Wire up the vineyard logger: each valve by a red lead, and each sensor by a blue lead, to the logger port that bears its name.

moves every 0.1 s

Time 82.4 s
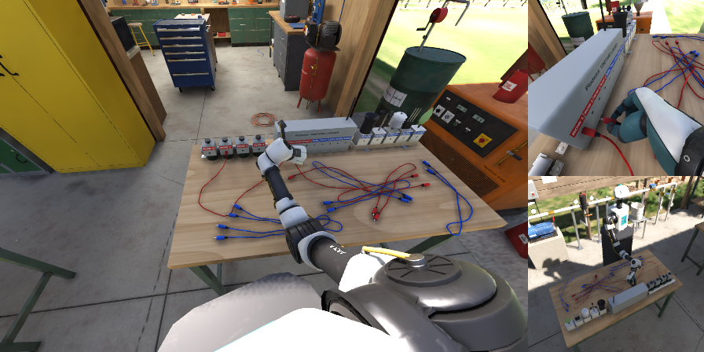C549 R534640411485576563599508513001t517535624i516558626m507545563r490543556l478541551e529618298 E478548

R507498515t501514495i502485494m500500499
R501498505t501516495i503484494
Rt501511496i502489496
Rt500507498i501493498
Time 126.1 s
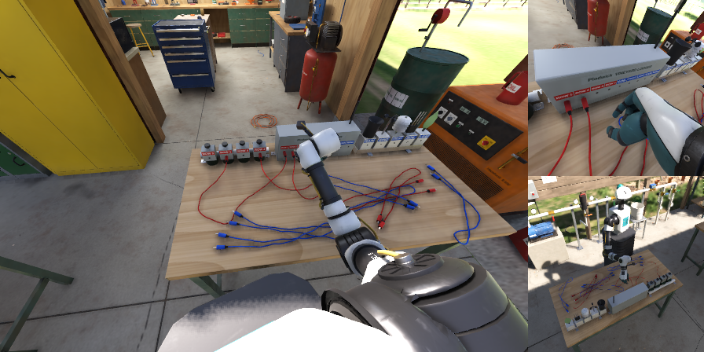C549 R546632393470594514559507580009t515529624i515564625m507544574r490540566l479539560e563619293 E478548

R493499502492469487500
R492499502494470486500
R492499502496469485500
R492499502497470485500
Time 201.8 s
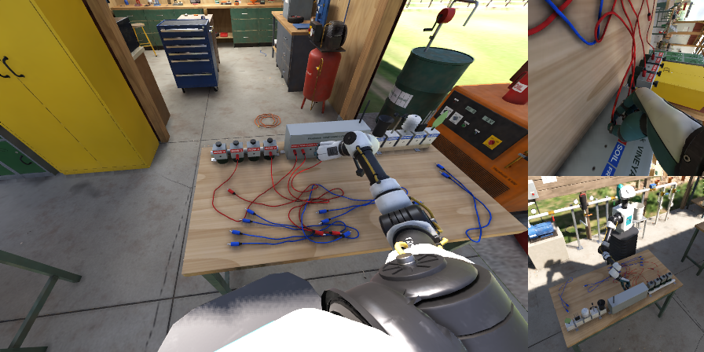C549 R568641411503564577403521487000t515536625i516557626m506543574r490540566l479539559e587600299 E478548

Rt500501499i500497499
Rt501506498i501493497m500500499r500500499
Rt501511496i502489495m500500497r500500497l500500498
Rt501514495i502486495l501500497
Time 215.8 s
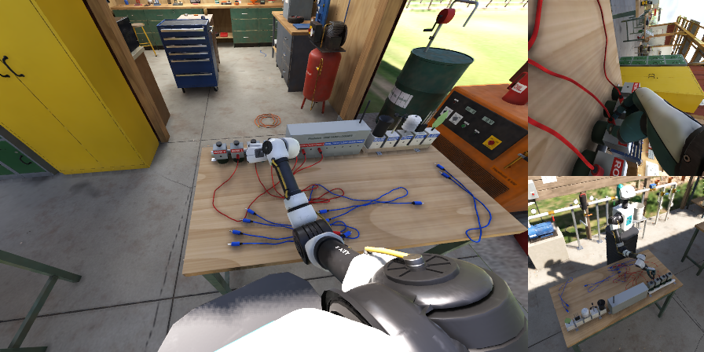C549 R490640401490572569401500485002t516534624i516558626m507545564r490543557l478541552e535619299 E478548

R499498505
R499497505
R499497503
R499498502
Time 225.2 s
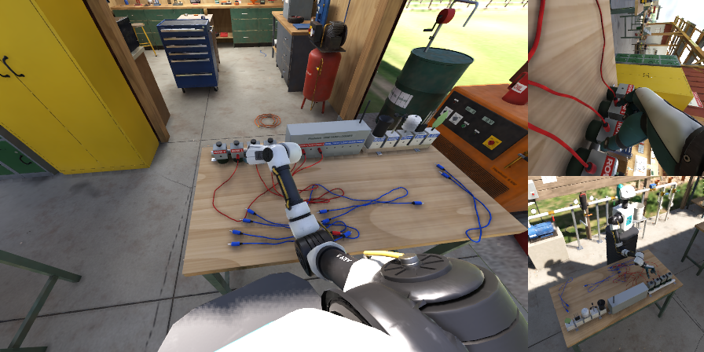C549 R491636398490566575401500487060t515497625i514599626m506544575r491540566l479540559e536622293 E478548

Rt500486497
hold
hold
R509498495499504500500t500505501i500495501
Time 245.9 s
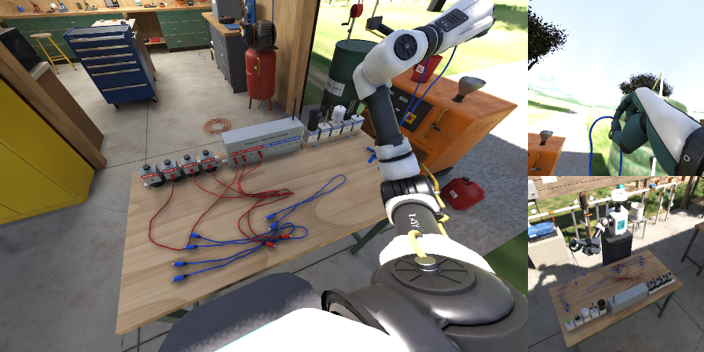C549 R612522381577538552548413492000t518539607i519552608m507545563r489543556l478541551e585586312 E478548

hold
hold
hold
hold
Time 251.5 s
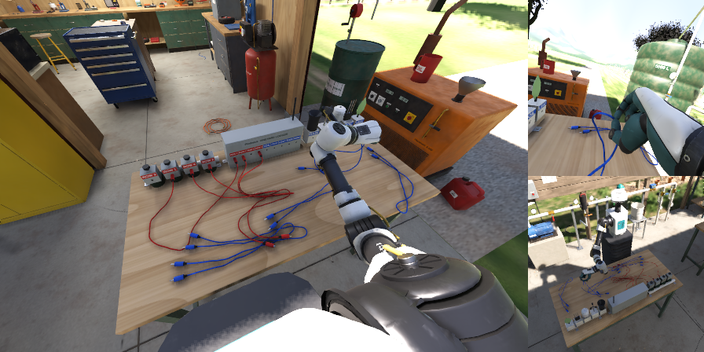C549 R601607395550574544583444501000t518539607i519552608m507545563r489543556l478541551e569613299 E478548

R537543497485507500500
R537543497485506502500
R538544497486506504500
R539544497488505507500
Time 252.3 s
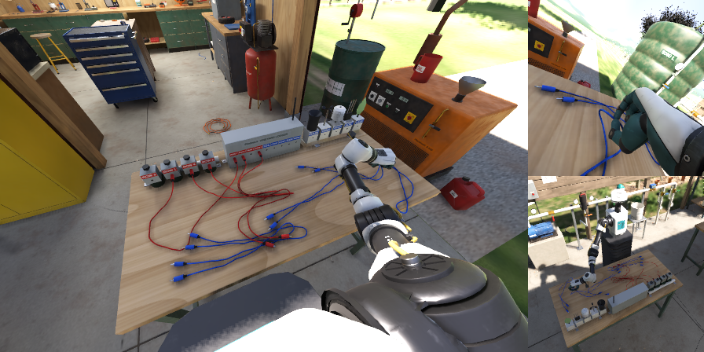C549 R631642393540590516591459507000t518539607i519552608m507545563r489543556l478541551e574606303 E478548

R540535496505496512500
R535529496507494510500
R528520496508494508500
R515510498506496505500
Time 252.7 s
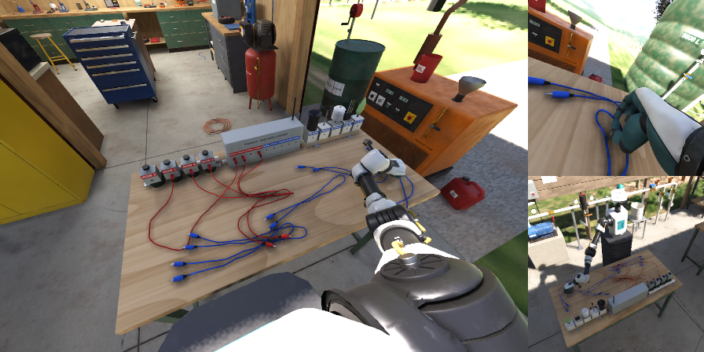C549 R643654393526593526595471510000t518539607i519552608m507545563r489543556l478541551e580604302 E478548

R506502498503498502500
hold
R498497499
hold
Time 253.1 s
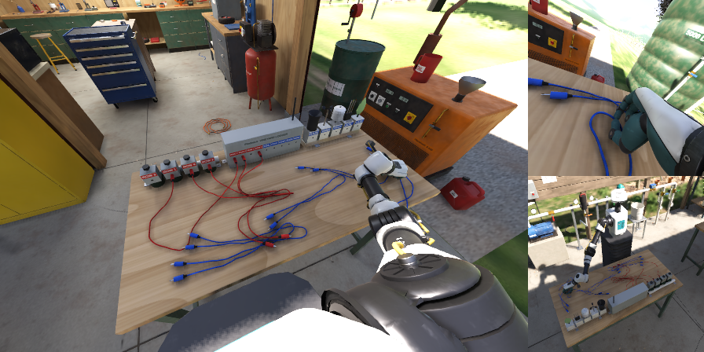C549 R644654393525593527595471511000t518539607i519552608m507545563r489543556l478541551e582604301 E478548

Ri501493496
Rt500503498i500499498m500500502r500499502l501500501
Rt500495500i499507499m500499507r500499504l501499503
Rt500491500i499512500r501498509l501499505
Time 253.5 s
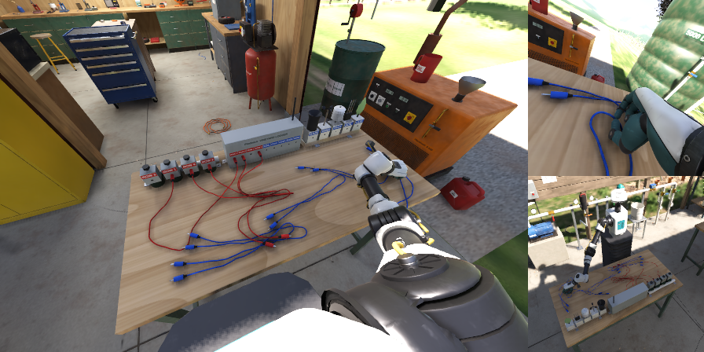C549 R644654393525593527595471511000t518537606i519556607m507545567r490542559l478541553e581604301 E478548

Rt500489501i499512500m499499508l500499504
Rt500493501i499507501r500499505
Rt500498500i500502500m500499504r500500502l500500502
hold
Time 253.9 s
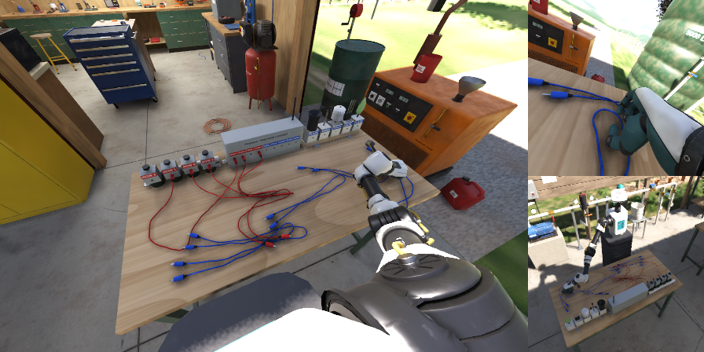C549 R644654393525593527595471511011t518529607i518565608m506543574r490541565l478540557e581604301 E478548

R499495498i500499500r500500501
R498487497l500500502
R497477496
R496468494
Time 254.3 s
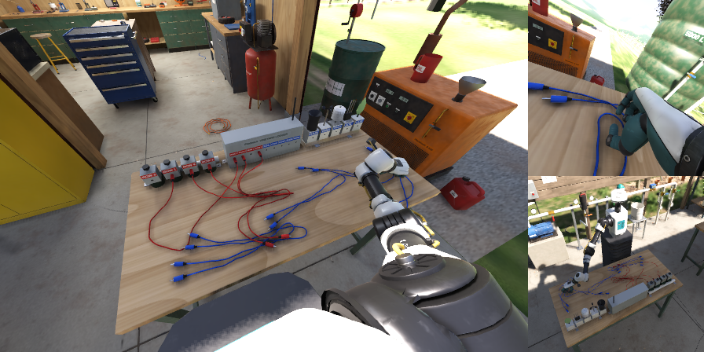C549 R643649392525593527595471511010t518529607i518565608m506543574r490540566l478540559e584604299 E478548

R495465493l501499501
R496476495
R497489497
hold
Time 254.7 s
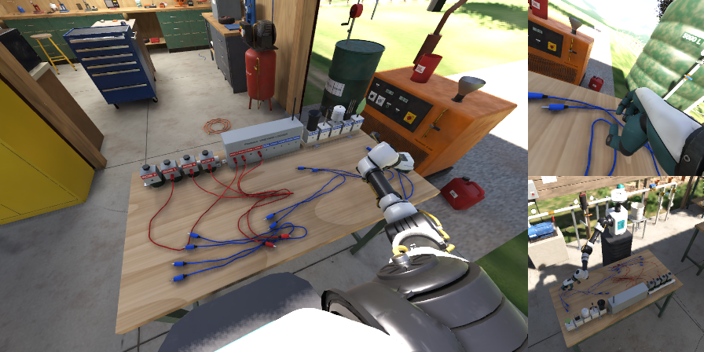C549 R642642391525593527595471511010t518529607i518565608m506543574r490540566l479539560e589602295 E478548

hold
hold
hold
R500498499
hold
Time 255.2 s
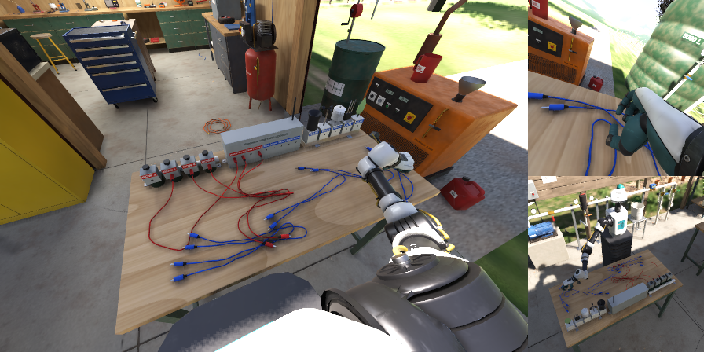C549 R642642391525593527595471511010t518529607i518565608m506543574r490540566l479539560e589602295 E478548

hold
hold
R493495493
R485492486
R476488476
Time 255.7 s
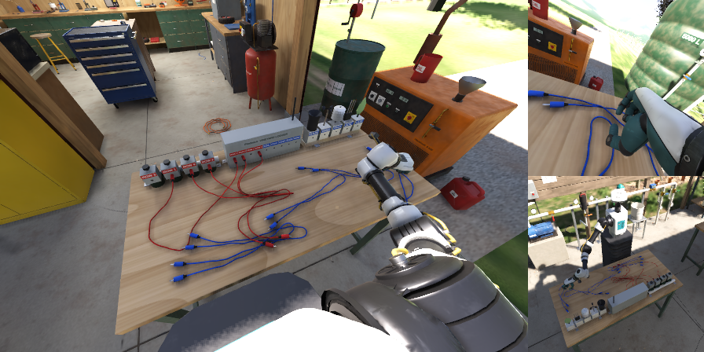C549 R640641389525593527595471511010t518529607i518565608m506543574r490540566l479539560e592602292 E478548

R469486470
R467485469
R469486472
R480491482
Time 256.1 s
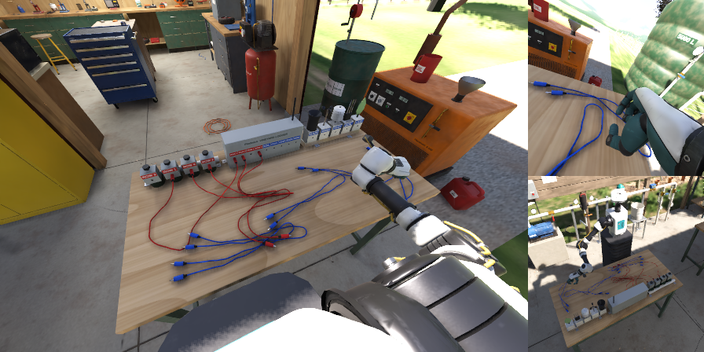C549 R627636378526593528595471511010t518529607i518565608m506543574r490540566l479539560e602598282 E478548

hold
hold
hold
hold
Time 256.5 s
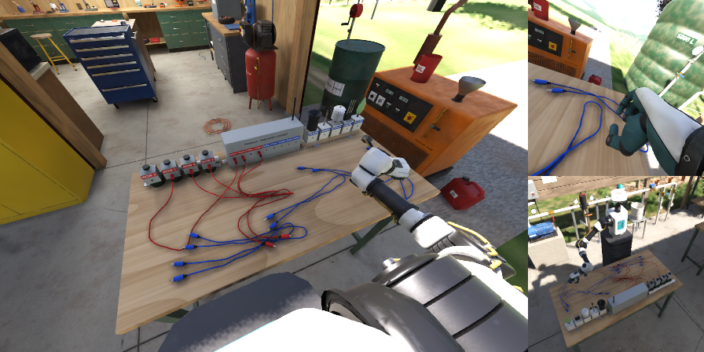C549 R626636376525593527595471511010t518529607i518565608m506543574r490540566l479539560e604597280 E478548

hold
hold
R499497500
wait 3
B500499501
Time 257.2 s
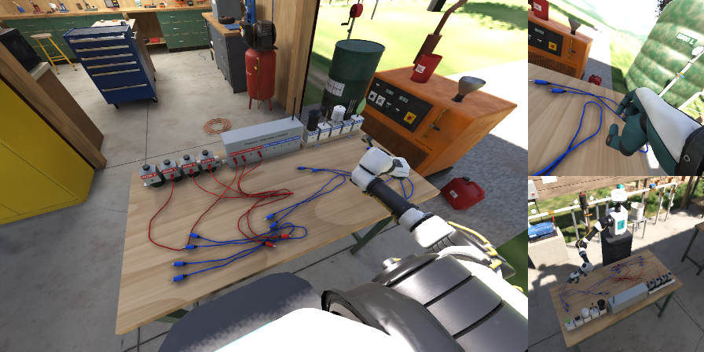C549 R627636377525593527595471511010t518529607i518565608m506543574r490540566l479539560e604597280 E478548

B499497502
B498493504
B496489507
B495486510
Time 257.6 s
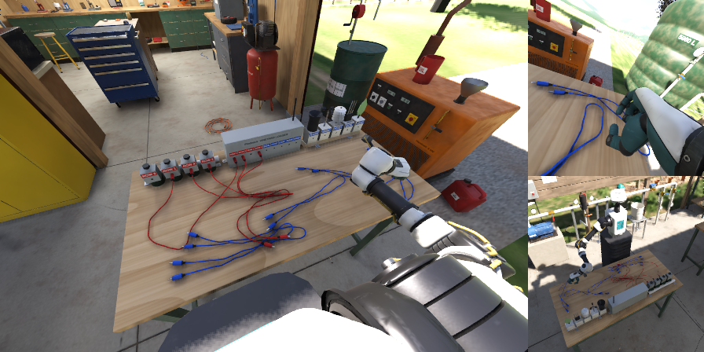C549 R627636377525593527595471511010t518529607i518565608m506543574r490540566l479539560e604597280 E478548

B494483513
B493479514
B492475517
B492472519
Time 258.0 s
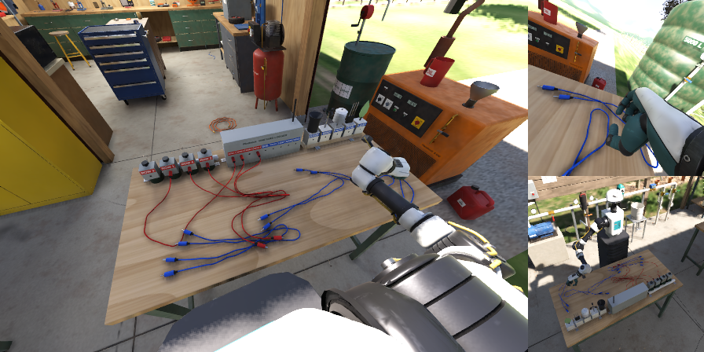C549 R627636377525593527595471511010t518529607i518565608m506543574r490540566l479539560e603597280 E478548

B491470521
R500499500 B490468522
B489465524
B488462526
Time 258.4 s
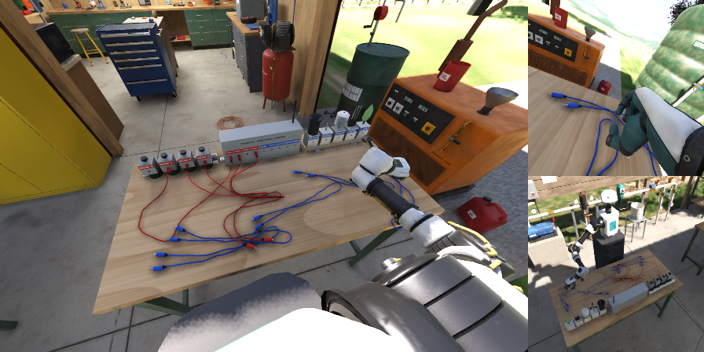C549 R627636377525593527595471511010t518529607i518565608m506543574r490540566l479539560e602597279 E478548

B487461527
B487459529
B487458529
B487457530
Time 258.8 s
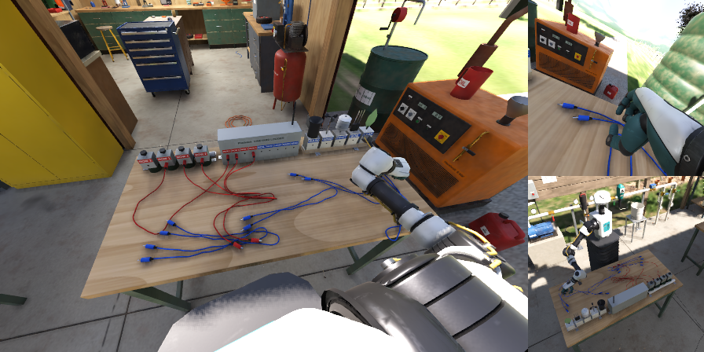C549 R627636377525593527595471511010t518529607i518565608m506543574r490540566l479539560e602597279 E478548

B487456530
B487456530
B486456530
B486456531
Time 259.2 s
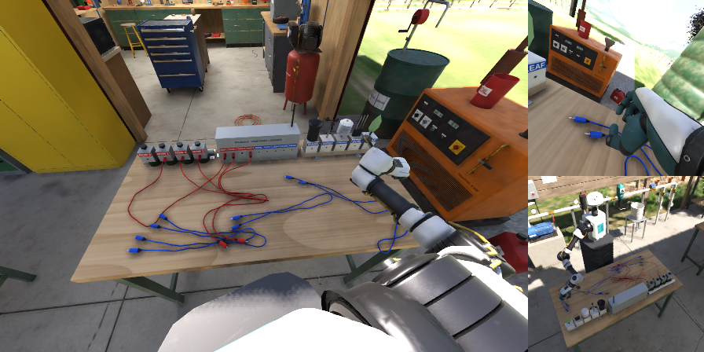C549 R627636377525593527595471511010t518529607i518565608m506543574r490540566l479539560e602597279 E478548

B487456530
B487457530
B487459529
B487460528
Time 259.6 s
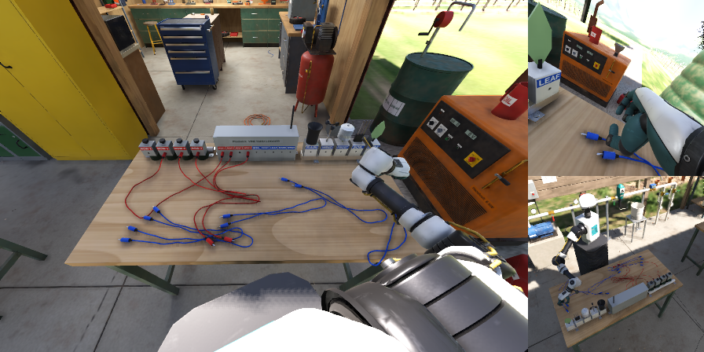C549 R626636377525593527595471511010t518529607i518565608m506543574r490540566l479539560e602597279 E478548

B488462526
B489464525
B490467523
B491469521
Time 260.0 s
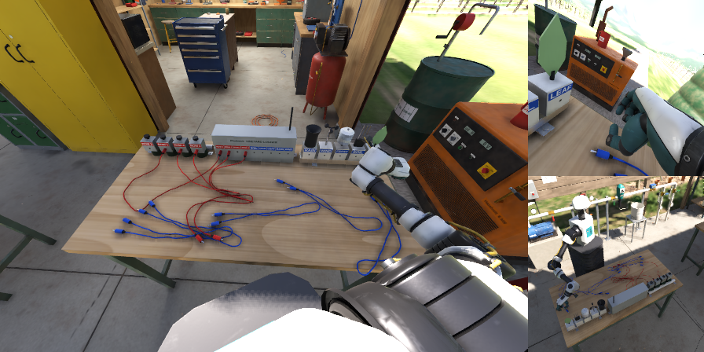C549 R626636377525593527595471511010t518529607i518565608m506543574r490540566l479539560e602597280 E478548

B491472519
B492474518
B493478516
B494481513
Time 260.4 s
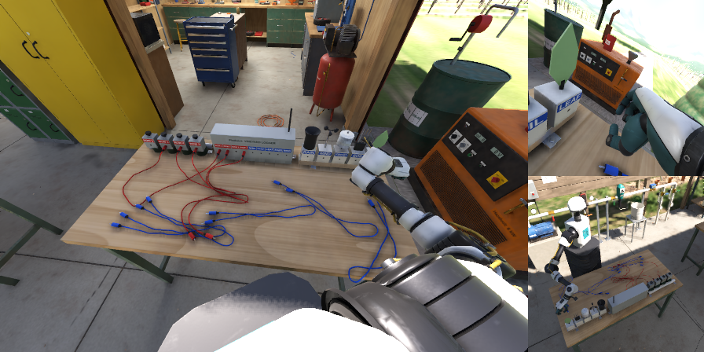C549 R626636377525593527595471511010t518529607i518565608m506543574r490540566l479539560e602597280 E478548

B494485511
B496488508
B497491506
hold
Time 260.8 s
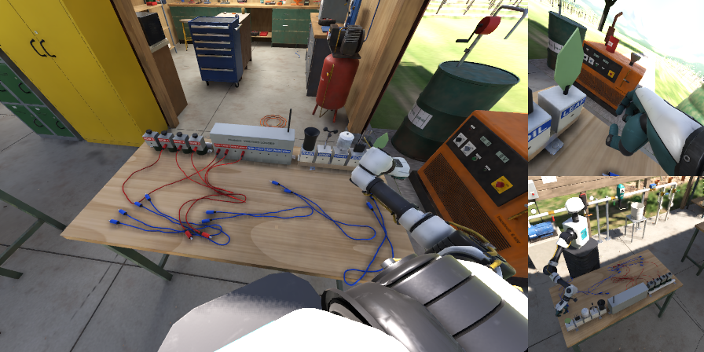C549 R626636377525593527595471511010t518529607i518565608m506543574r490540566l479539560e603597280 E478548

hold
hold
hold
hold
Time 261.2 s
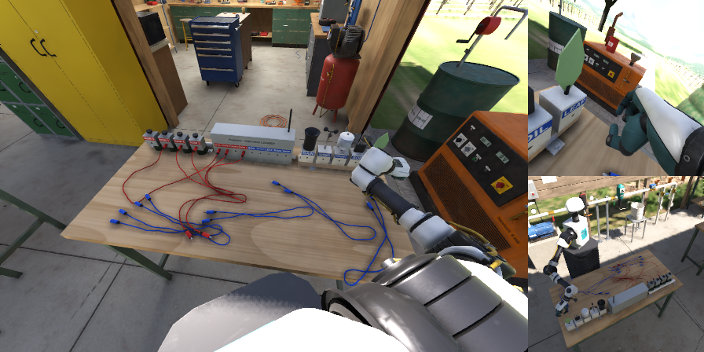C549 R627636377525593527595471511010t518529607i518565608m506543574r490540566l479539560e604597280 E478548

hold
R487496504
R471491509
R452488514
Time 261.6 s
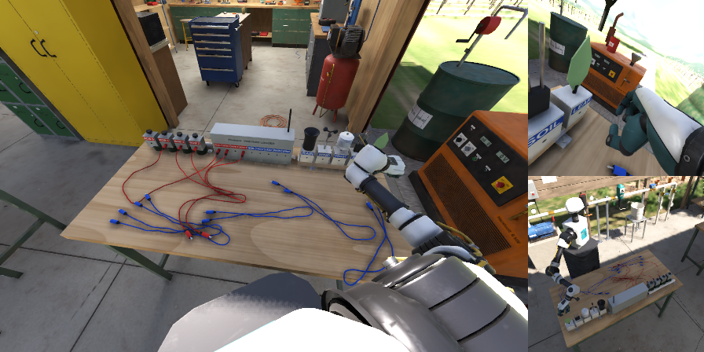C549 R620634379525593527595471511010t518529607i518565608m506543574r490540566l479539560e599600282 E478548

R442486516
R434487516
R432487515
R430489512
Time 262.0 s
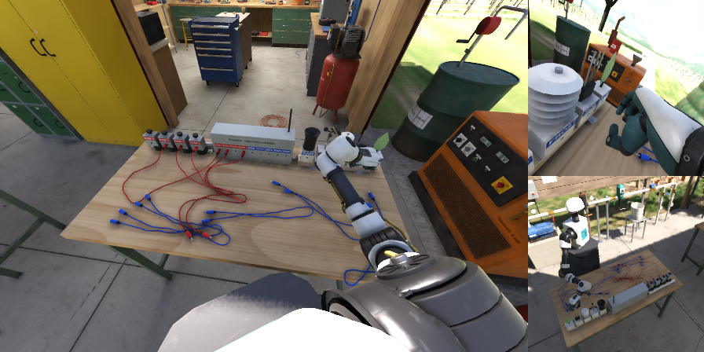C549 R596630384525593527595471511010t518529607i518565608m506543574r490540566l479539560e577614291 E478548

R429491508500498500500
R436494503497490500500
R446496499495480500500
R458497497492472500500
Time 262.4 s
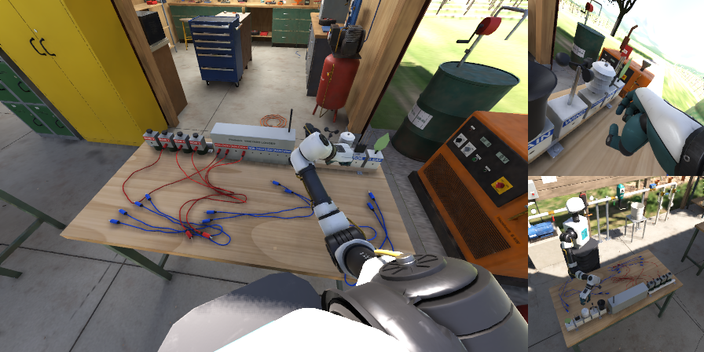C549 R573628385521594526592472527010t518529607i518565608m506543574r490540566l479539560e557620294 E478548

R465499495491467499500
R470500495491465498500
R474501494491465497500
R476501493492465496500
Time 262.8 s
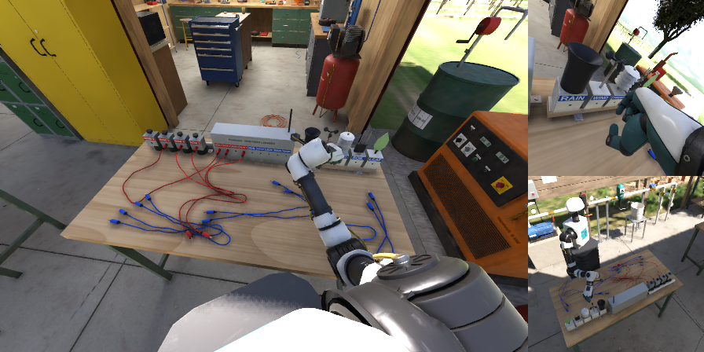C549 R561629384513597522569475568010t518529607i518565608m506543574r490540566l479539560e557624288 E478548

R478501493492465495500
R480502493493465494500
R481502493493464493500
R482502491494464492500
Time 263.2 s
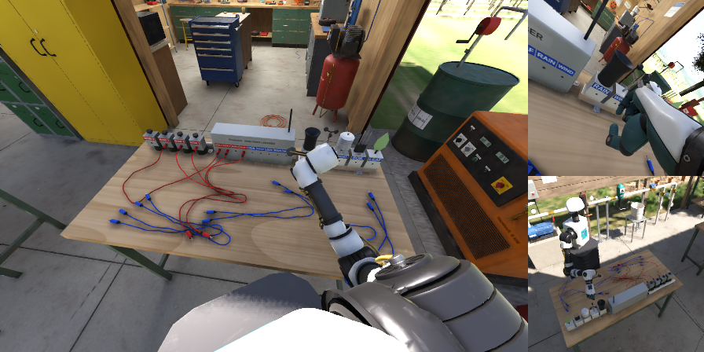C549 R554630381512598518528479594010t518529607i518565608m506543574r490540566l479539560e564624282 E478548

R484502491496465491500
R485502491497465491500
R486503491498465491500
R486503491499464490500
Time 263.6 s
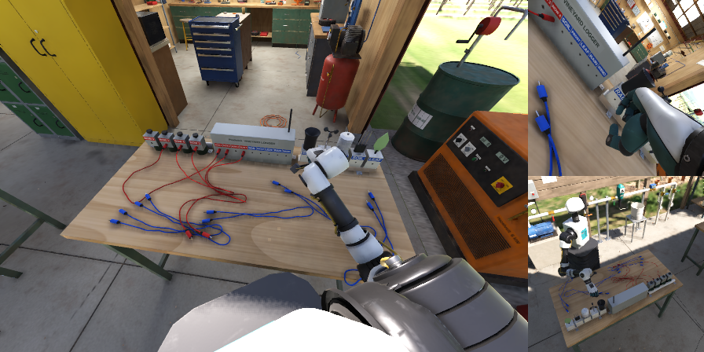C549 R549631378516596521481482596010t518529607i518565608m506543574r490540566l479539560e575622278 E478548

R487504491500464490500
R488503490501464490500
R489504490502465491500
R490504490503465491500
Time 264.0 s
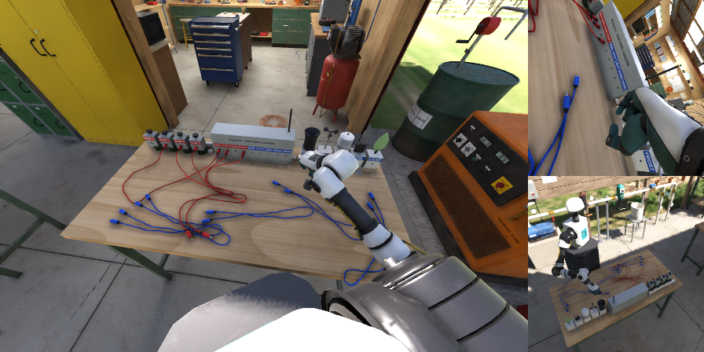C549 R544633375516594531437486576010t518529607i518565608m506543574r490540566l479539560e588615276 E478548

R491504491504466492500
R492504491506466493500
R492504491506466494500
R493505491507468494500
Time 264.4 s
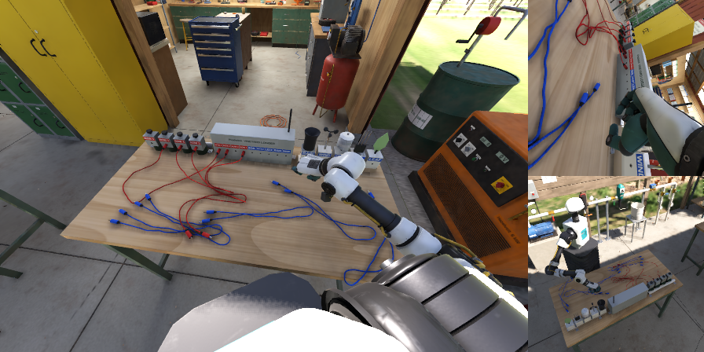C549 R541635372508590543409489540010t518529607i518565608m506543574r490540566l479539560e600603276 E478548

R494504492507469495500
R495505492507470496500
R495504493507471497500
R496505494507472498500
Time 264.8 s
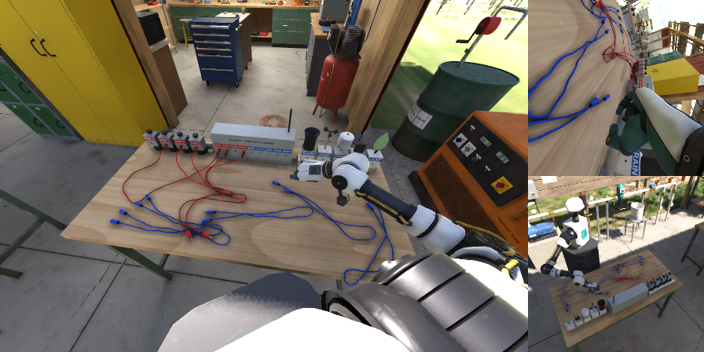C549 R539637369494585552400492501010t518529607i518565608m506543574r490540566l479539560e608592278 E478548

R496504494507473498500
R497504494507473499500
R496504494508473500500
R496505494508472501500
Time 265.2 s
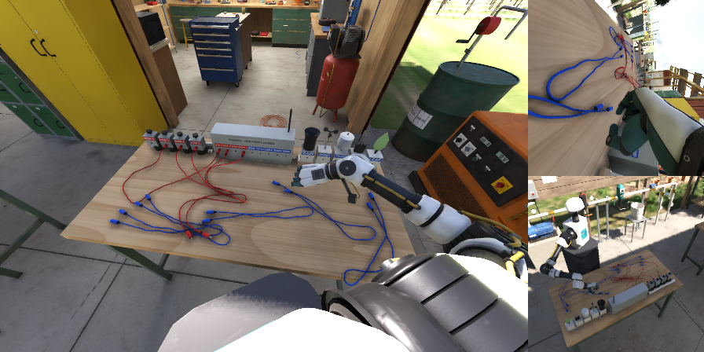C549 R537639367476579556406495466010t518529607i518565608m506543574r490540566l479539560e609588282 E478548

R496506494508471501500
R496507494508469502500
R496507495508468503500
R496508496508469504500
